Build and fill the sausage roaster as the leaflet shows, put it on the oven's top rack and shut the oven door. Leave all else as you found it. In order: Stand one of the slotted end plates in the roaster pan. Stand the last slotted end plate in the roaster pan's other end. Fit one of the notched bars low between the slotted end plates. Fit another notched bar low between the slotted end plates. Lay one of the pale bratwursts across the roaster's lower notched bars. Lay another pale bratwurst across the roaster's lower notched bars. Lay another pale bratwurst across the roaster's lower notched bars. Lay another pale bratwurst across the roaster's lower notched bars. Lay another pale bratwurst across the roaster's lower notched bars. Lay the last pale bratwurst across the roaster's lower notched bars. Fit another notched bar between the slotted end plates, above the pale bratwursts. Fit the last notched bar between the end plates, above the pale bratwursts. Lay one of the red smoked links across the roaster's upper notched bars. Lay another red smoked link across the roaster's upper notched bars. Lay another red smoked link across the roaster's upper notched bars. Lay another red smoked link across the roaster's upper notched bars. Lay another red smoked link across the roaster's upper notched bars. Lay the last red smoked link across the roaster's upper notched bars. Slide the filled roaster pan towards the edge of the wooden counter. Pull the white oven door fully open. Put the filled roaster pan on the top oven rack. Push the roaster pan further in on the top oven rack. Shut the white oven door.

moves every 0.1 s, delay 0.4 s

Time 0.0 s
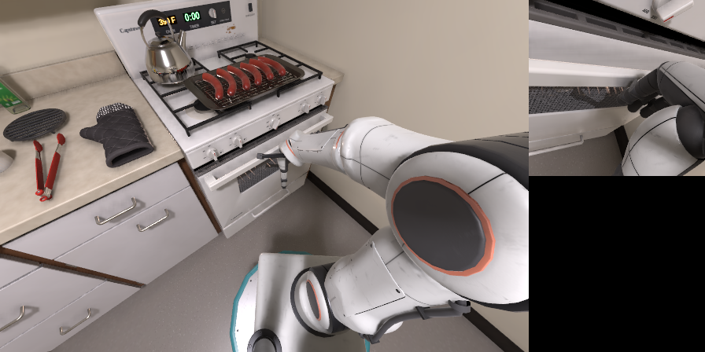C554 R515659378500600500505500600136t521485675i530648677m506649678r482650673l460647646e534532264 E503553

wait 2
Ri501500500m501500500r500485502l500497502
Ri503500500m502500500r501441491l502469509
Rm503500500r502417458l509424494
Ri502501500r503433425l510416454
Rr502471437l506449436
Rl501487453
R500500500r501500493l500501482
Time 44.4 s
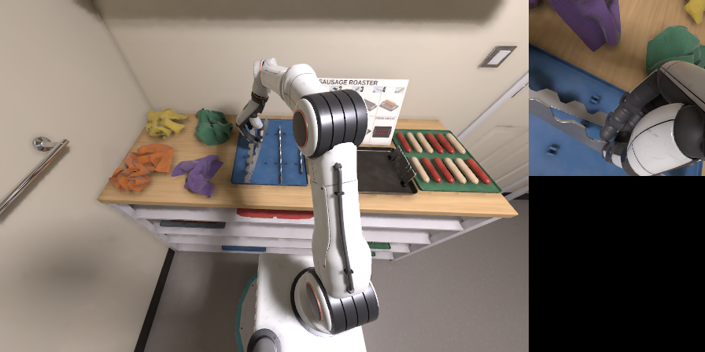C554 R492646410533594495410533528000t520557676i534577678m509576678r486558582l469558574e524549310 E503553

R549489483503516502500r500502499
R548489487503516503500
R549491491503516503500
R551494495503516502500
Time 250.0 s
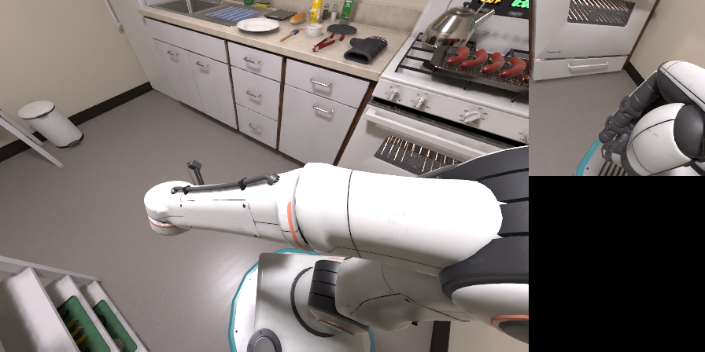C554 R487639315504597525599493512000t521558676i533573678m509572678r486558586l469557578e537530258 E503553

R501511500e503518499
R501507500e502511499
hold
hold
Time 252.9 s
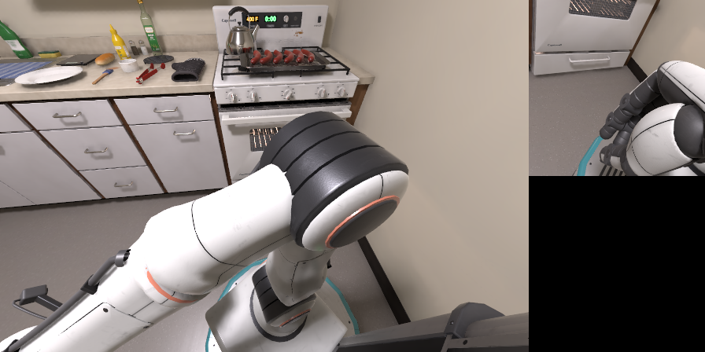C546 R432640287486597521565493576037t521537681i535600683m510590682r486552605l472552588e508534280 E460546

Rr500513498l500515493
Rm500504499r500509499
hold
hold
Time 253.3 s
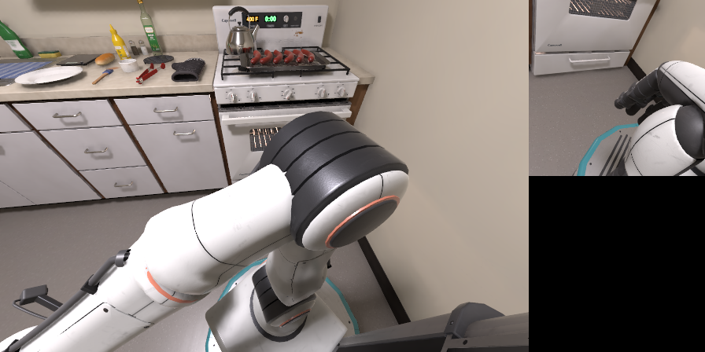C546 R432640287486597521565493576134t522488676i530643679m506644679r482639674l459639650e508534280 E460546

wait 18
R501504517501501499500t500512502i500496500m500494500r500495500l500496502
R503508534501502497500t500517502i500491500m500489500r500489500l501492504
R505510545501503496500t500516501i500493499m500488500r500489500l500493504
R507510550502504495500t500511500i500496498m500488500r500489500l500496502
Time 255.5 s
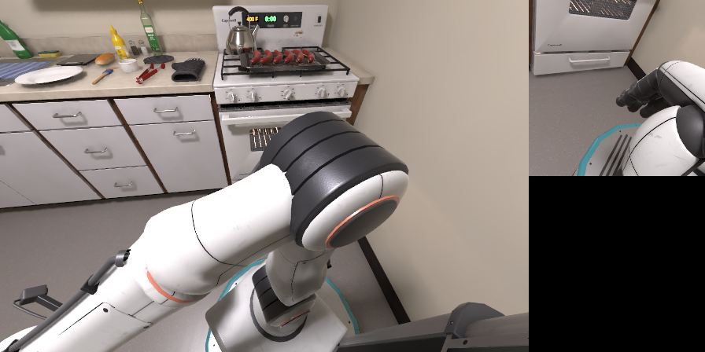C546 R432640287486597521565493576136t521484675i530645678m506649678r482650673l460647646e508534280 E460546

R510510552503504495500t500511500i500494499m500488500r500488500l500495502
R512509551503503496500t500513500i500488500m500488500r500488500l501494503
R515509550502502496500t500512500i500488500m500488500r500488500
R518509550502502495500t500509500i500488500m500488500r500488500l500493503
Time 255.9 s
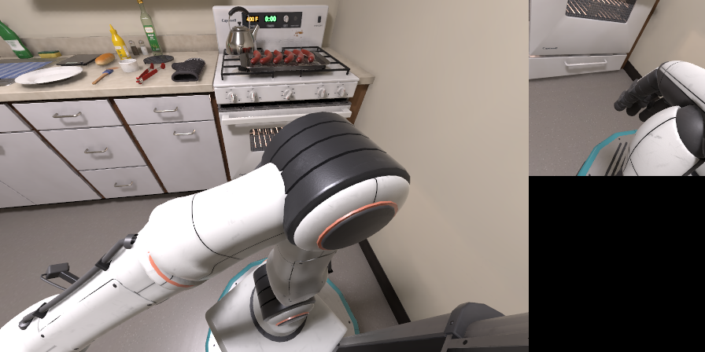C546 R434644305493597522567488573110t522504677i529635678m506635678r482636673l460639650e507534279 E460546

R519508550502502496500t500508500i500488500m500488500r500488500l500493503
R521507548502502496500t500501500i500489500m500495500r500495500l500491502
R524506548501501496500t500501500i500495500m500495500r500495500l500489501
R525506548501501496500t500502500i500497500l500492499
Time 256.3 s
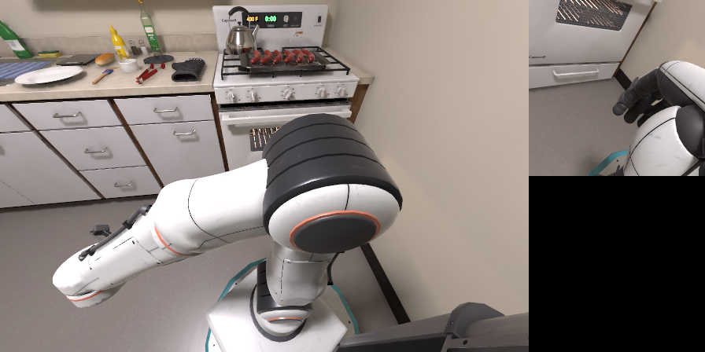C546 R439648325500597523569484571083t522517677i529622678m506621678r482622673l461633653e506534278 E460546

R526505546501501497500r500497500l500495498
R528505546501500497500t500501500i500498500l500496499
R529503545501499497500t500505499i500496500m500498500
R530502544501499498500t500501500i501500500m500499500
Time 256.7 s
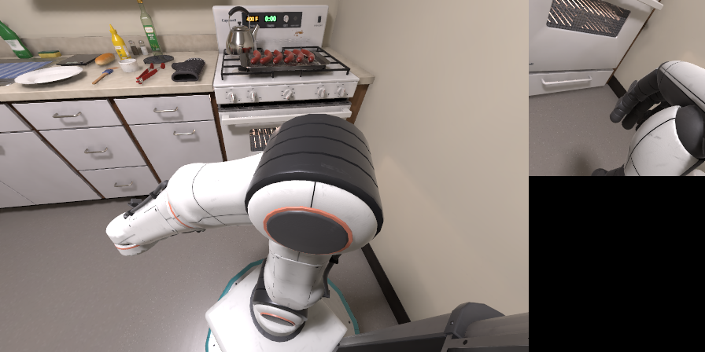C547 R449651346506598522569481570069t522521677i529611678m506612678r482613673l461618657e504534278 E460546

R531501543501498498500
R533500543501498498500i500502500
R534497543502497499500t500499500
R534496542502497499500
